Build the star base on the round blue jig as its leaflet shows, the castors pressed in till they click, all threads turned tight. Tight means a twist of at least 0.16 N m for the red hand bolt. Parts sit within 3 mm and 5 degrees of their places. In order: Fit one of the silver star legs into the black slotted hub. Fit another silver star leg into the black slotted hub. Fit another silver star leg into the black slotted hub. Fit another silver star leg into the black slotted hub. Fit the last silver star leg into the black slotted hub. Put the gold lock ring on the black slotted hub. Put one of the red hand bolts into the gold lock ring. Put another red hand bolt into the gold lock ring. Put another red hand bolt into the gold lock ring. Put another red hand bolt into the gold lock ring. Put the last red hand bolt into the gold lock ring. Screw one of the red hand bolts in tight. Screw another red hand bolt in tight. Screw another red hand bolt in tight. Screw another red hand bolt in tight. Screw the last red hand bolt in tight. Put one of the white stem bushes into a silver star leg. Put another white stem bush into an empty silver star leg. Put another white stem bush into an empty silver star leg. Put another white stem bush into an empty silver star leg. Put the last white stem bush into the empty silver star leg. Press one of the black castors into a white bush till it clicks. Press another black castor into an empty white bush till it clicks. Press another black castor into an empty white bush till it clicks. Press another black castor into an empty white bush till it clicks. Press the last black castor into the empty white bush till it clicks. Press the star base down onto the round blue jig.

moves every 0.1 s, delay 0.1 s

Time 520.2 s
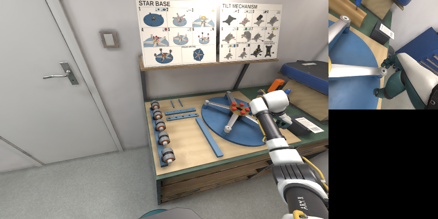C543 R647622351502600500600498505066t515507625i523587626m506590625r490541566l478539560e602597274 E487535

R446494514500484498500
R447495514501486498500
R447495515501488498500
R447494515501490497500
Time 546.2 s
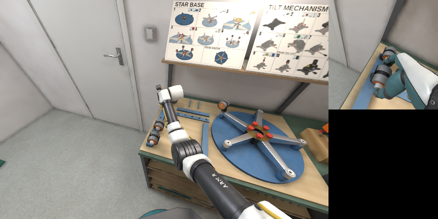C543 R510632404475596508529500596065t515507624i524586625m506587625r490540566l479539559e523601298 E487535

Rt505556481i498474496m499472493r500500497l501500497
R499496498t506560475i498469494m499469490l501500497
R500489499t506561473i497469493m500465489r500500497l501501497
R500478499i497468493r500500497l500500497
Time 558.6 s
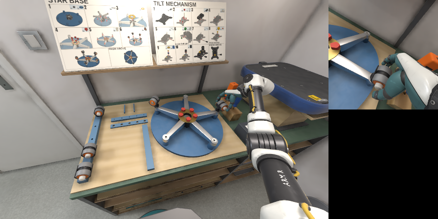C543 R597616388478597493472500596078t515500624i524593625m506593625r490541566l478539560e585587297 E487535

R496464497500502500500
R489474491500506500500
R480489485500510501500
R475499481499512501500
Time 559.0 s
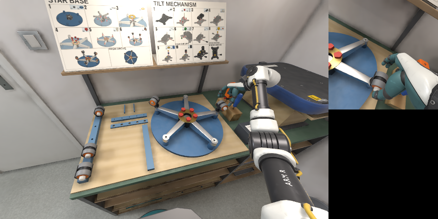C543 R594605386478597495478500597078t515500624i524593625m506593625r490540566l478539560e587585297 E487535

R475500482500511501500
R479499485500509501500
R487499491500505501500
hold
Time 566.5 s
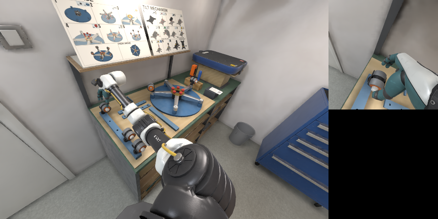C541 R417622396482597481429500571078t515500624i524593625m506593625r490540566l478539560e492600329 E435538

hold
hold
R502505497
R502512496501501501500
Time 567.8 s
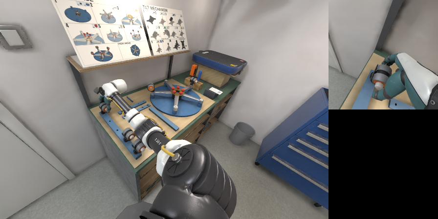C541 R417632396481597482430499571078t515500624i524593625m506593625r490540566l478539560e495604327 E435538

Rt500505500i500494500m500495500
Rt500505500i500494500m500495500
Rt500505500i500494500m500495500
Rt499500500i500499500m500495500
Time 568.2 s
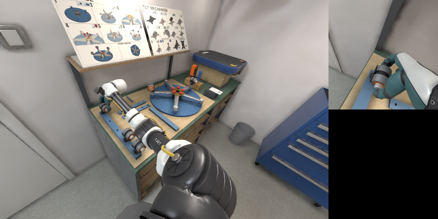C541 R417632396481597482430499571066t515506624i524586625m506587625r490540566l478539560e495604327 E435538

Rt500511500i500494500m500495499r500500499
Rt502537494i499482499m500484497r500500498l501500498
Rt505557482i498471495m500474493r500500497
Rt506561476i497467493m499470491r500500497l501500497
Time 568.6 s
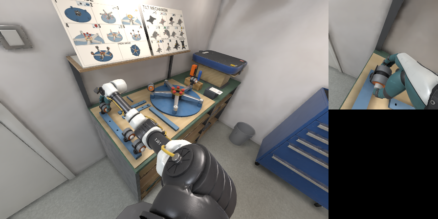C541 R417632396481597482430499572062t515508624i524584625m506585625r490540565l479539559e495604327 E435538

R501497499t506561474i496467492m500466489r500500497
R501489499i496467491r500500497l501500497
R501478499r500500497
R504466500500502500500r500500497l500500498
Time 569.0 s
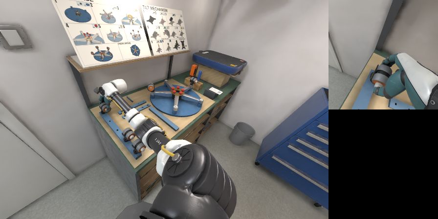C541 R417632395481597482430500571058t516510625i526582625m506585625r490540562l479539556e495604327 E435538

R508461501500505500500r500500497l500500498
R517466503500511500500
R526477506500516500500t507561473r500501498l500501498
R532487508500519500500
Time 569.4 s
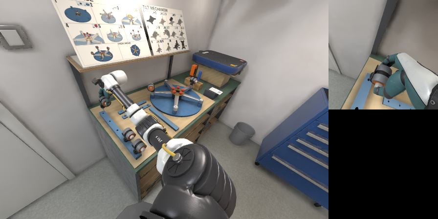C541 R421619397480597484436500577058t515510625i526581625m507585625r491540558l479539553e497601330 E435538

R533492509500520500500
R532495508500520500500r499501499l500501499
R531496508500520500500
R531496507500519500500
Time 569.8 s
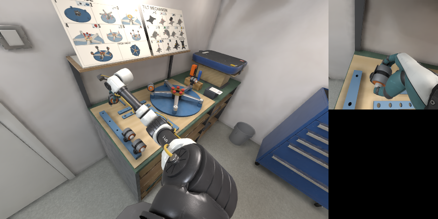C541 R433615401476596490459499591058t515510625i526581625m507585625r490541557l479540552e508603332 E435538

R531495508500519500500t508561473r500502499l500501500
R531495508500520500500
R531495508500520500500
R531495508500520500500
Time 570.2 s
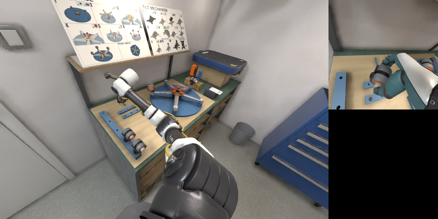C541 R446614405474596497486499599058t516510625i526581625m507585625r490542556l478542551e519602334 E435538

R531495508500520500500
R531495508500520500500
R531495508500520499500
R531495508499520499500
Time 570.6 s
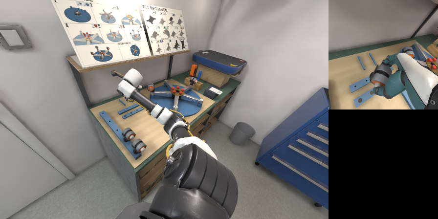C541 R458613409473596505515499599058t517510625i526581625m507584625r490543556l478542551e527599335 E435538

R530496508499519500500
R527496507500516500500
R521496505500513500500
R512496501
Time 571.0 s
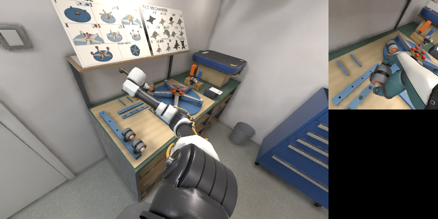C541 R470612413476596511540500592058t517510625i526581625m507584625r490543556l478542551e532595337 E435538

R504497499500503500500
hold
hold
hold
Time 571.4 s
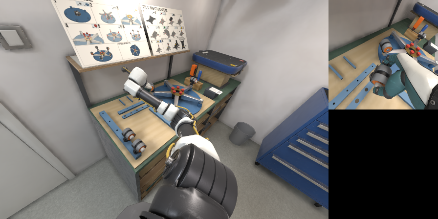C541 R473612413476596512546500589058t517510625i526581625m507584625r490543556l478542551e533594337 E435538

hold
hold
R501497499
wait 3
R501498499
hold
Ri494467491e499499498
R500499498e497498496
Re497497494
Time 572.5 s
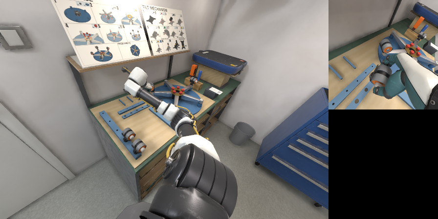C541 R473613414476596512546500589058t517510625i525581625m507584625r490543556l478542551e533594337 E435538

R501499498e497497494
Re496496494
Re496495493
Re495493492
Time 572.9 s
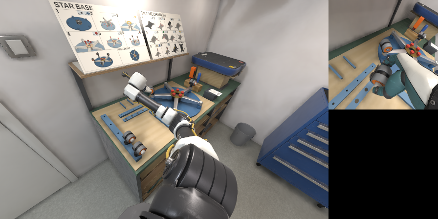C540 R471618415477596512546500589058t518510625i524582625m506584625r490543556l478542551e529598336 E435538

Rt504561473e495492491
Re495491490
Re495490490
Re495488490
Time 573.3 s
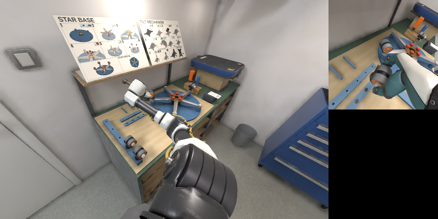C540 R467626416476596512546500589058t518510625i524582625m505584625r490543556l478542551e524603334 E435538

Rt503561473e495487490
Re495486491
Re495486491
Re495486491
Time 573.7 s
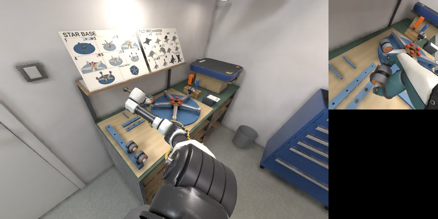C539 R464636417476596512546500589058t517510625i524582625m506584625r490543556l478542551e519608332 E435538

Re495485492
Re494485492
Re494484493
Re494484493
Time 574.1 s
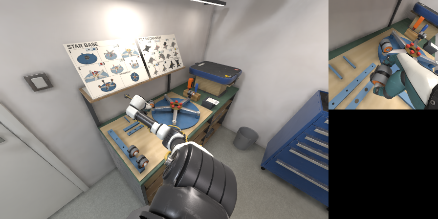C539 R461646419476596512546500589058t516510625i524582625m506584625r490543556l478542551e515612329 E435538

Re494483493
Re493482493
R500497499e493483495
Rt504561473e494486496
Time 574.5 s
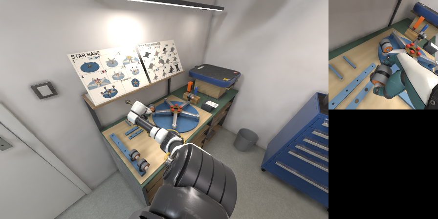C538 R460655419476596512546500589058t516510625i524582625m506584625r490543556l478542551e511614327 E435538

Re495489497
Re496491498
Re497492499
R500496498
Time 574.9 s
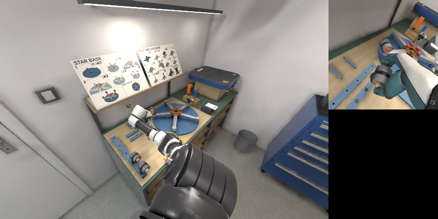C538 R459662420476596512546500589058t515510625i524581625m506584625r490543556l478542551e508616326 E435538

Re499496500
hold
hold
R501497499
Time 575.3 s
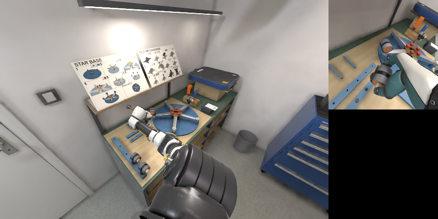C538 R459663419476596512546500589058t515510625i524581625m506584625r490543556l478542551e507616325 E435538

hold
hold
R502497499
R508496498501504500500
R516496496500509500500
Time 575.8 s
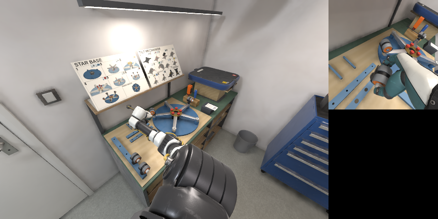C538 R459663420476596512546500589058t515510625i524581625m506584625r490543556l478542551e508616325 E435538

R524496495500514500500
R530496494500518500500
R533496494500520499500
R533495494500520500500
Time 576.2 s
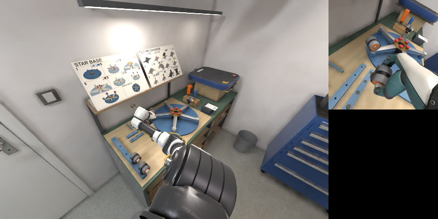C538 R470663418479596517564500577058t515510625i524581625m506584625r490543556l478542551e513616325 E435538

R532495494500519500500
R532496494500519500500
R532496494500519499500
R533496494500520499500
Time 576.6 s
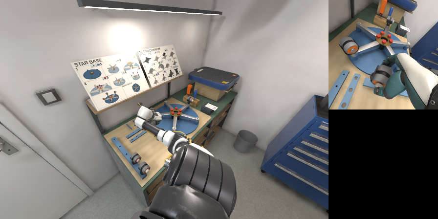C538 R483662416485596522583500556058t515510625i524581625m506584625r490543556l478542551e519615326 E435538

R533495495500520500500
R532495495499520500500
R532495494499519500500
R532496494500519500500
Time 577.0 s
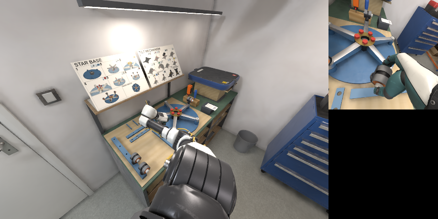C538 R496661415492596525595500531058t515510625i524581625m506584625r490543556l478542551e524612328 E435538

R533496494500519500500
R533496495500520499500
R533496495500520499500
R530497494500519500500
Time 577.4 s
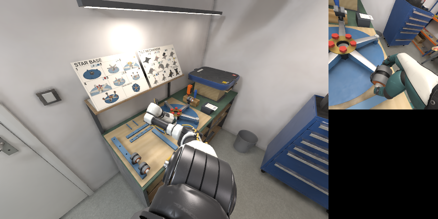C538 R510660413499596527600500504058t515510625i524581625m506584625r490543556l478542551e529608331 E435538

R524501495499515500500
R516506497499510500500
R507505498
hold
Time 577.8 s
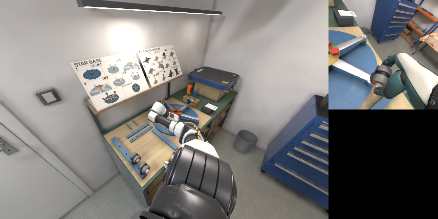C538 R519662412504597525599500485058t515510625i524581625m506584625r490543556l478542551e531606332 E435538

hold
hold
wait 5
R500497499499499500500
R501496499498498501500
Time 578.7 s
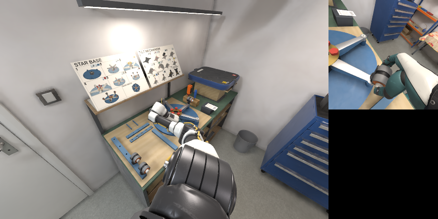C538 R519663412504597526599500485058t515510625i524581625m506584625r490543556l478542551e530606332 E435538

R502495500497497502500
R503495500497497502500
hold
R501500498
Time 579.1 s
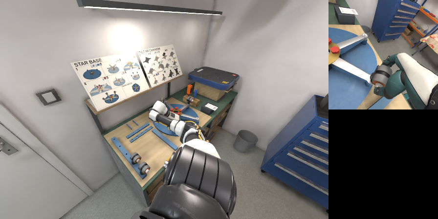C538 R520662412501598522599502488058t515510625i524581625m506584625r490543556l478542551e532604333 E435538

R500502498
R500503498
R499503499
R499504499
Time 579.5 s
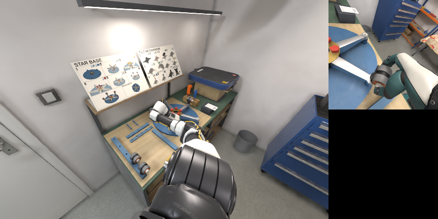C538 R520663412501598521599502489058t515510625i524581625m506584625r490543556l478542551e532605333 E435538

hold
R500499498
Rt507561473
hold
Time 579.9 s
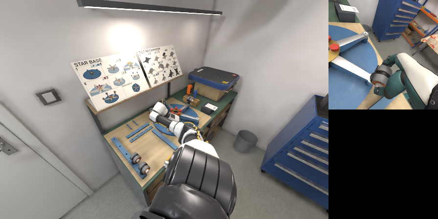C538 R520665412501598522599502489058t515510625i524581625m506584625r490543556l478542551e530606332 E435538

hold
R500500499
R500504498
R500506498
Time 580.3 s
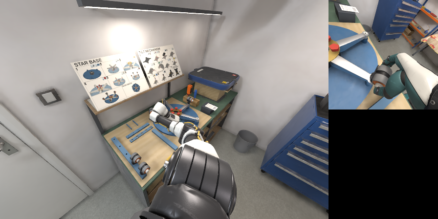C538 R520665412501598522599502489058t515510625i524581625m506584625r490543556l478542551e530606332 E435538

R500506498
R500505499500500500500
R500505499499500500500
R500506499
